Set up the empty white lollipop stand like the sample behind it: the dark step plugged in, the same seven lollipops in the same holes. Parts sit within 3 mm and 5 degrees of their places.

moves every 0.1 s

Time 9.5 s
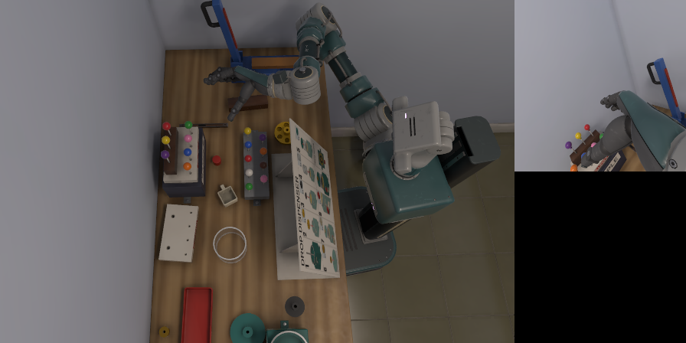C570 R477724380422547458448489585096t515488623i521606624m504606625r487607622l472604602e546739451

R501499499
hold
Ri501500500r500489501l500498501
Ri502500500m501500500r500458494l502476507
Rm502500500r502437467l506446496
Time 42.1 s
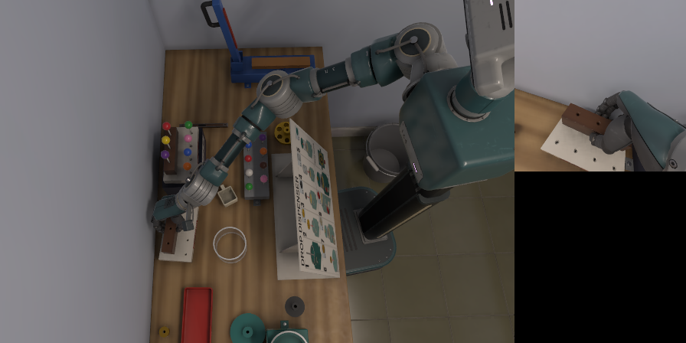C570 R436795310497594466400500508026t515524624i524565625m506565625r490543556l478542551e517723382

R495504501
R499507500
R501509499501500501500
R501509499
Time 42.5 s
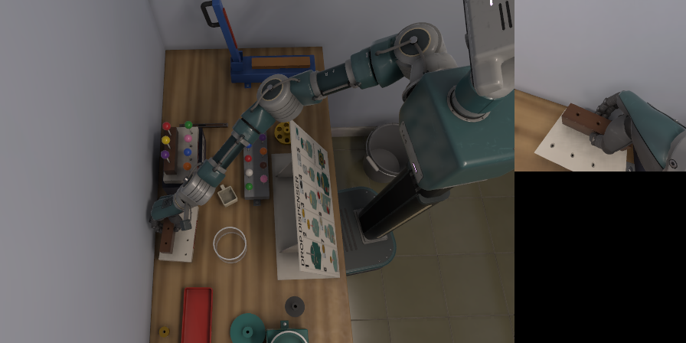C570 R434798310496594466400499507026t515524624i524565625m506565625r490543556l478542551e518723379

R502508500
R503507500
R503504499
hold
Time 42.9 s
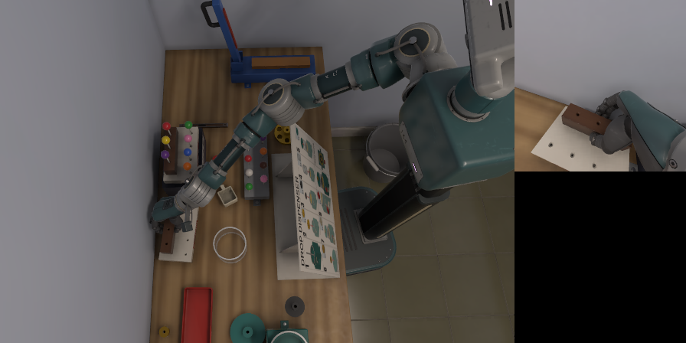C570 R434801311496594467400498507026t515524624i524565625m506565625r490543556l478542551e518725377

hold
hold
R502500500t502510498i499494499m500495498
Rt500499500i500499500m500499500
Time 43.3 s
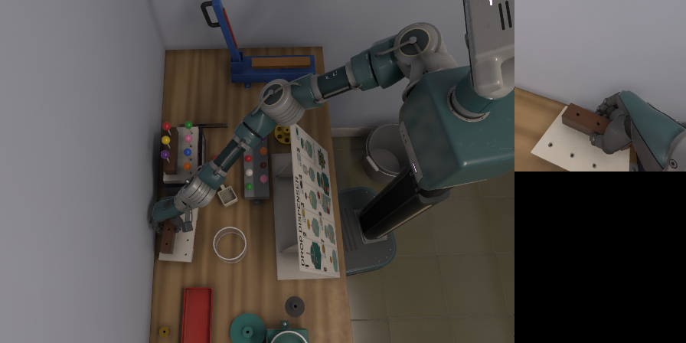C570 R434802311496594467400498508027t515524624i524565625m507566625r490543556l478542551e518725377

R503500499i500501500m500501500
Rt500499500i500501500m500501500
Rt500498500i500502500m500502500
R502498500t500497500i500502500m500502500
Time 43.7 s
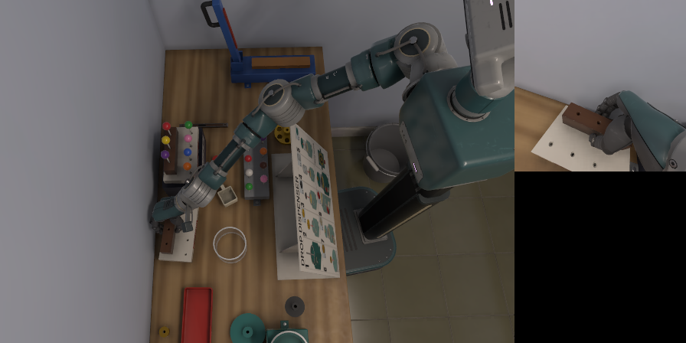C570 R434802310496594467400498507031t515522624i524568626m507568625r490543556l478542551e518725377

R502489500t500495500i500508500m500508500r500498503l501498502
R502478501t500497500i500508499m499508499r500499503l501498503
R502468502i500505499m500505500r500498506l500498506
R504462502i500501500m500501500r500499504e491485521
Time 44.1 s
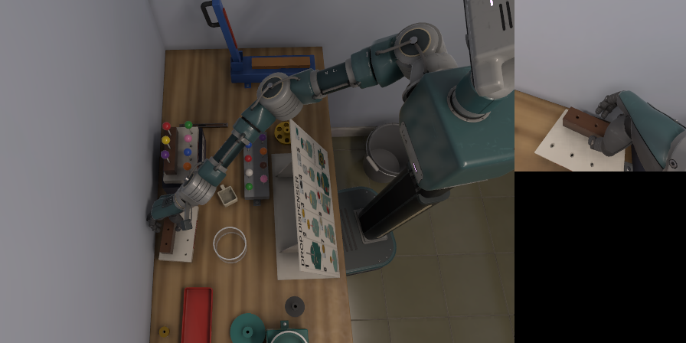C570 R435795311496594467400498508043t515518624i524576625m506576625r490542560l479540555e517723382

R509455503499500498500e491482527
R516450505498499497500r500500502l501500502e493481533
R523449510496498496500r500500502e497483539
R530452514495497496500r500500502l501500502e502484544
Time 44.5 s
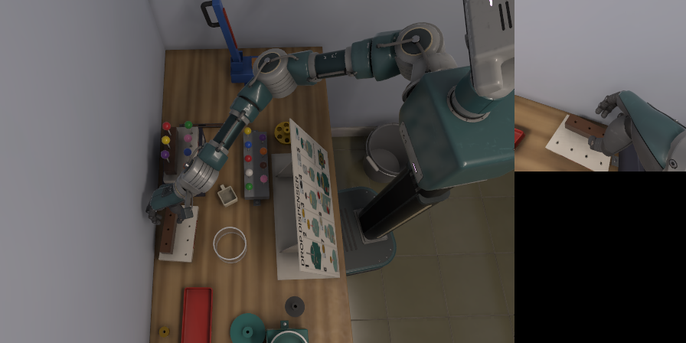C570 R440775313499593464400501507043t515517624i524576626m506576625r490541563l479539558e515716396

R536459521494495496500r500500502l500500501
R541466525494493496500
R544475530494490498500r500499501
R546482533494488501500
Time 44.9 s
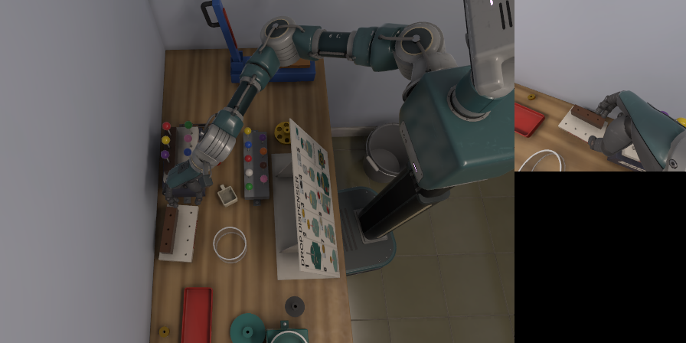C570 R455760323506590457400505497043t515517624i524576626m506576625r490541565l479539559e520711417

R545490534494486505500e532490556
R542496533495485508500e534488551
R538501529497485510500e534490543
R534504526499485512500e532489536
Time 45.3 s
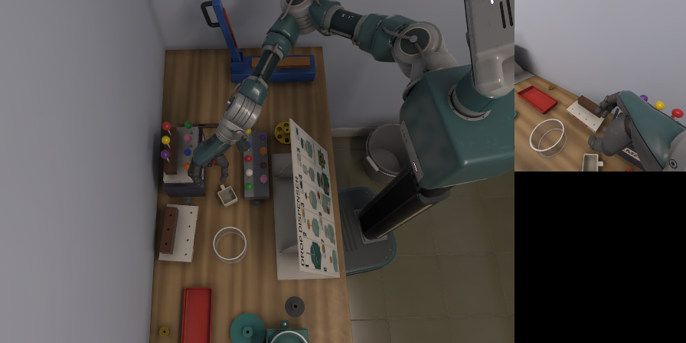C570 R472758337505588453403494478043t515517624i524576626m506576625r490540566l479539559e534707438

R530506523500485513500
R527507521501486513500
R524508519501486513500
R523508518502486513500
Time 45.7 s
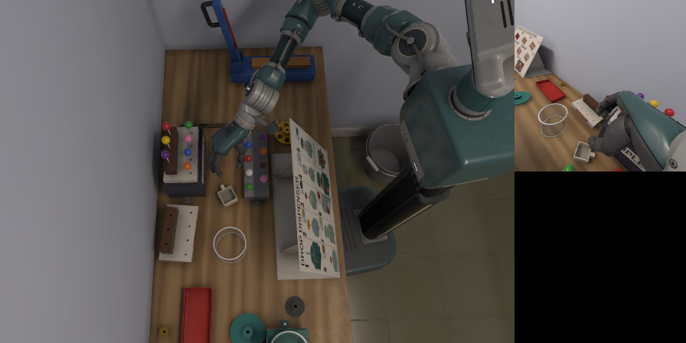C570 R483760346498589454412476459043t515517624i524576626m506576625r490540566l479539559e545703449

R521509517502486513500
R520509515503486513500
R519509514503486514500
R518508513503486514500
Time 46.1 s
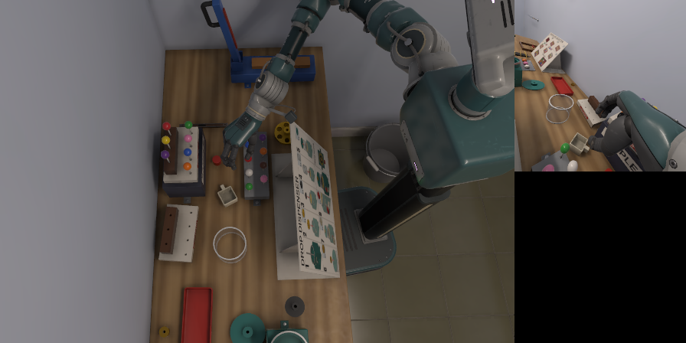C570 R490764353489589456428462442043t515517624i524576626m506576625r490540566l479539559e552700454

R517509513504487514500
R516509512504487514500
R515509512504486513500
R514508511504486513500
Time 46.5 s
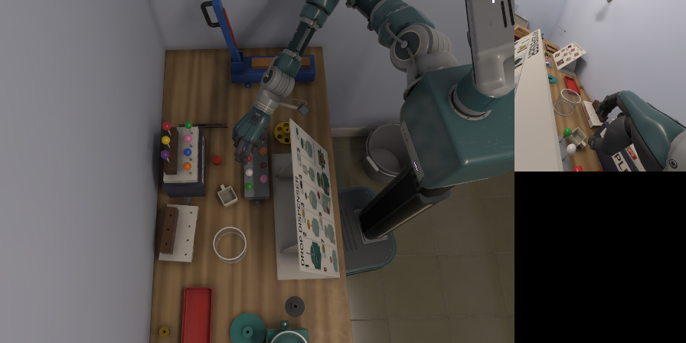C570 R496767359480588457449454427043t515517624i524576626m506576625r490540566l479539559e558698457

R513509511505487514500
R514510510505487514500
R513509510505486514500
R512508510505486513500
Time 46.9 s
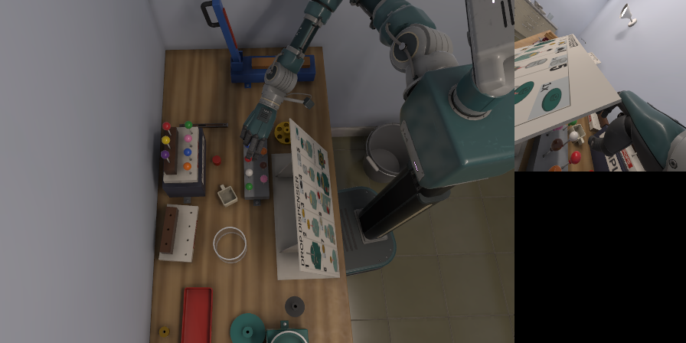C570 R500771364470586459474451417043t515517624i524576626m506576625r490540566l479539559e561697459

R512509509506486513500
R511509509506487513500
R511509508506487513500
R510509508505486513500
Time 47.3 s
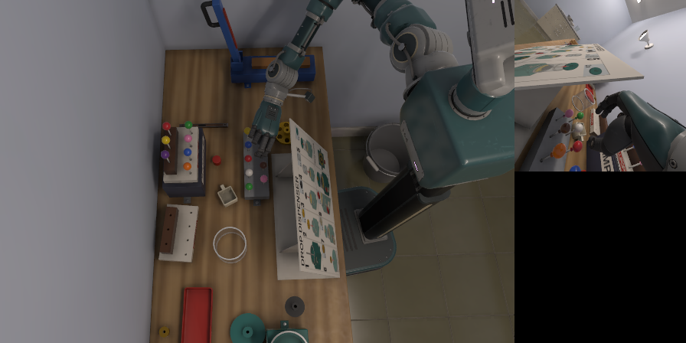C570 R504775368462583459500456410043t515517624i524576626m506576625r490540566l479539559e562696459

R510509508506486513500
R510509508506486513500
R509508507506486513500
R509508507506486513500
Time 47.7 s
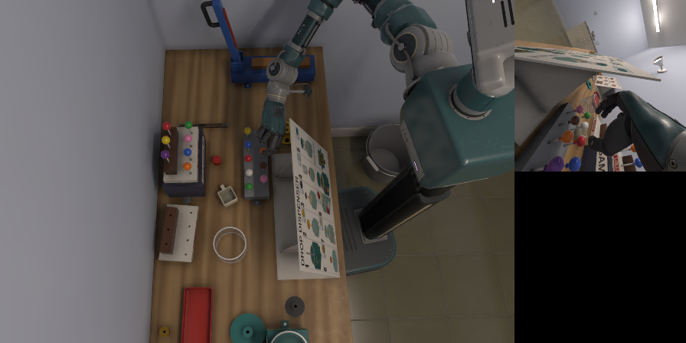C570 R508778371455578457525465410043t515517624i524576626m506576625r490540566l479539559e563696460

R508508507507486513500
R508508506507486513500
R507508505506486513500
R507508505506486512500
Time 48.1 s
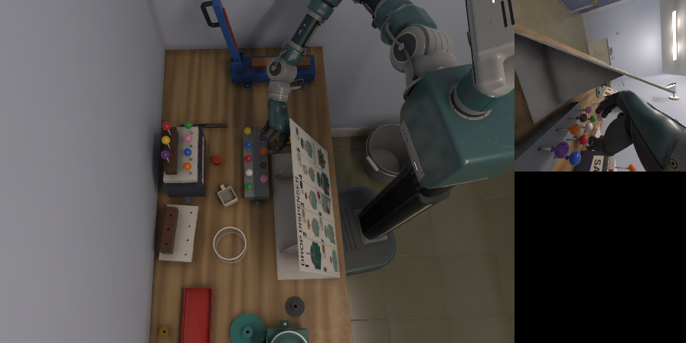C570 R510782374449573454548480415043t515517624i524576626m506576625r490540566l479539559e563696460

R506508505507486512500
R506508505507486513500
R505507504507486513500
R505507504507486512500
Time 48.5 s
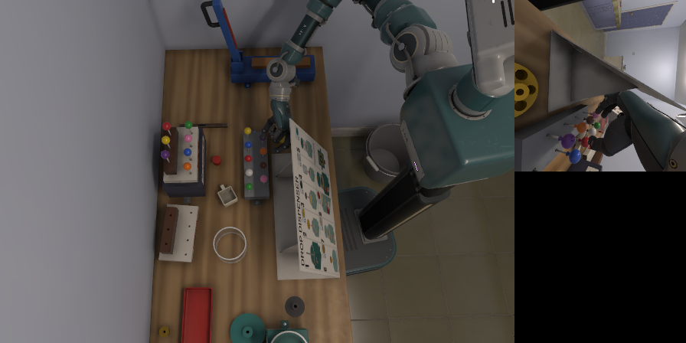C570 R512785376446568451566498425043t515517624i524576626m506576625r490540566l479539559e563696460

R504507503508486512500
R504507503508486512500
R503506502508487512500
R502506501507487512500
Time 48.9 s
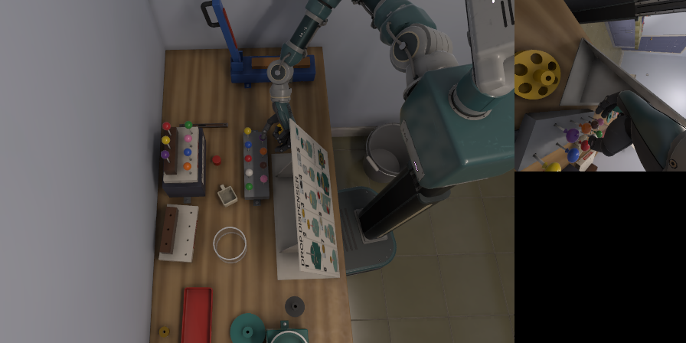C570 R513788378445564447578518440043t515517624i524576626m506576625r490540566l479539559e562696459

R502505500507487512500
R501505499507488510500
R500504498506489509500
R499503497505491507500
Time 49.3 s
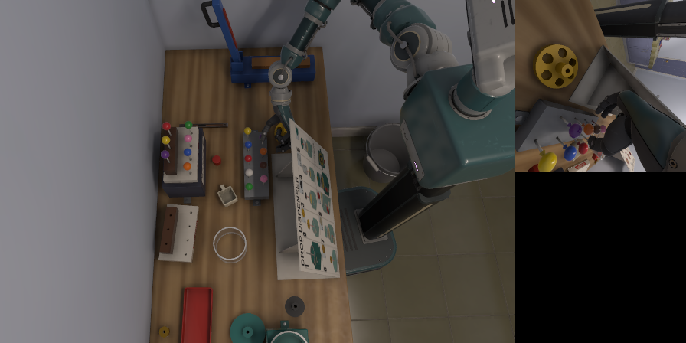C570 R513790378444561444583534455043t515517624i524576626m506576625r490540566l479539559e560697459

R500502498503495504500
hold
hold
hold
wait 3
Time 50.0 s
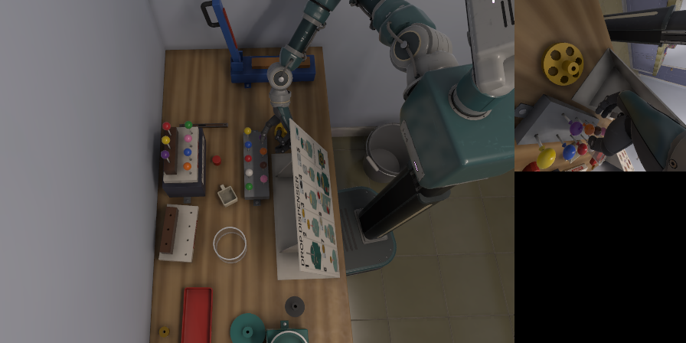C570 R513791377445560442583539462043t515517624i524576626m506576625r490540566l479539559e560697458

R496503496501500501500t500505500i500494500m500495500
R492506493501499501500
R490508490t500505500i500494500m500495500
R492508491t500504500i500494500m500495500
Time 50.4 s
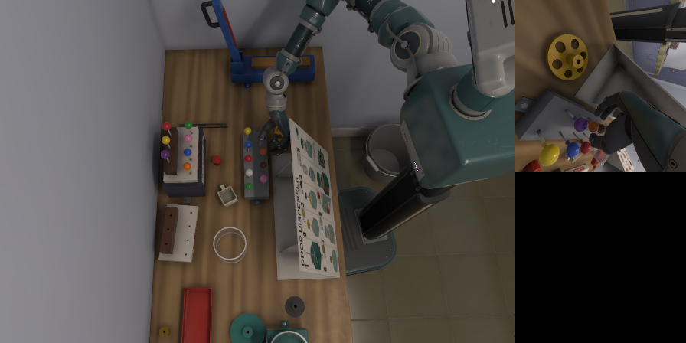C570 R510793375445560442584540463033t515522624i524570626m506571625r490540566l479539559e557700457

R495506493t500504500i500494500m500495500
R498504496t500504500i500494500m500495500
R500501497t500504500i500494500m500495500
Rt500504500i500494500m500495500
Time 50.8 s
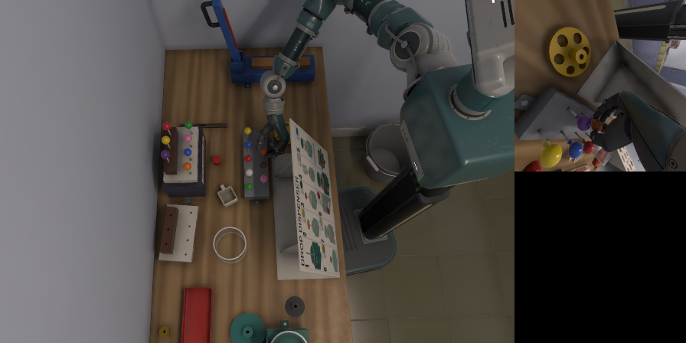C570 R508795373445560442584540463020t515527624i524561626m506564625r490540566l479539559e556702455

Rt500504500i500494500m500495500
Rt500499500i499499499m500495500
Rm500495500
Rt500503499i499498499m500500499
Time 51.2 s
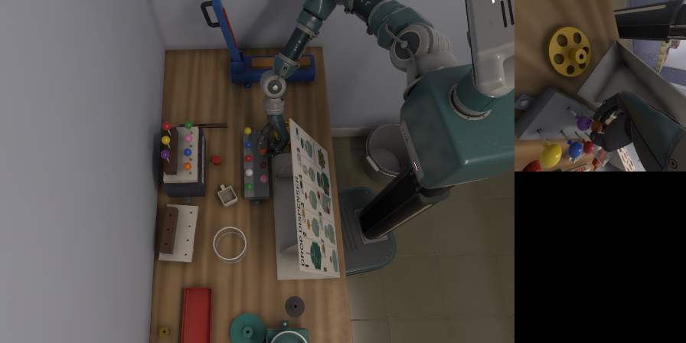C570 R508795373445560442584540463019t515526625i523560625m506559626r490540566l479539559e556702455

Rt500509498i500495499m500500499
Rt500511498i500494499m500498499r500500497l501500497
R501497499t501510498i499494499
R501493499r500500497
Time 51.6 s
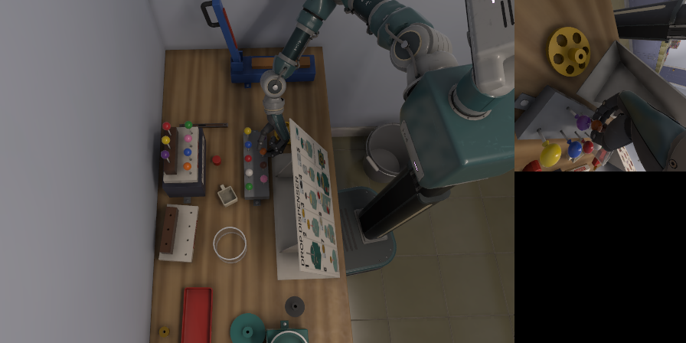C570 R508795373445560442584540463016t515528624i524559626m507560625r490540563l479539557e556702455

R501485499t501508498i498493498m499496498r500500497l500500498
R501478499l500500498
R499472498502499499500r500500497l500501498
R499470495505497496500
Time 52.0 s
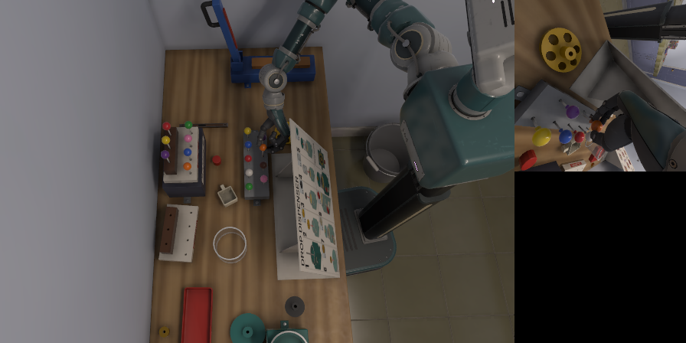C570 R508785373446562443584540464016t515528624i524559626m506559625r490540560l479540554e557698457

R494471489509494494500i499494498m500498499r500501498l500501498
R490475483513493492500
R485477478515492491500
R483478475516492490500t502510498i499493498m500497499r499501499l500501499
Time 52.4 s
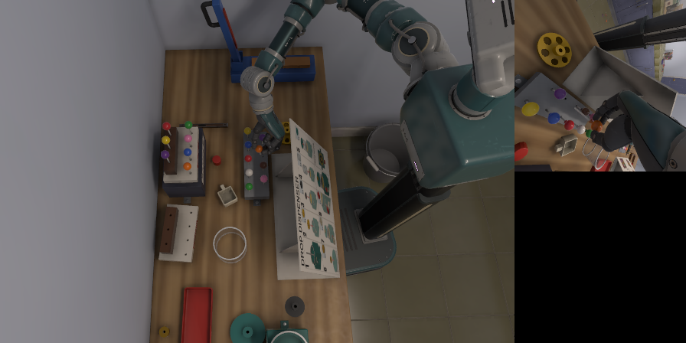C570 R503776367460577451592535480016t515528624i524559626m506559625r490541558l479540553e549698453

R480478472516493491500e454507466
R478478468516493492500t501507499i499494498m500498500r500501499e450502459
R475478464517493493500r500501500e448500450
R473478460517493493500
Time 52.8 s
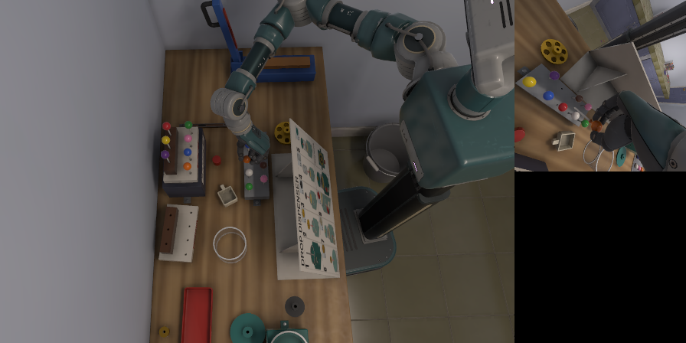C570 R494767354474591467596527497016t515527625i524558626m506559625r490542558l478541552e528700436

R470480456516494494500t502508498l501500501
R467481454515495495500
R466483454513497497500
R466485454511500500500t501509498
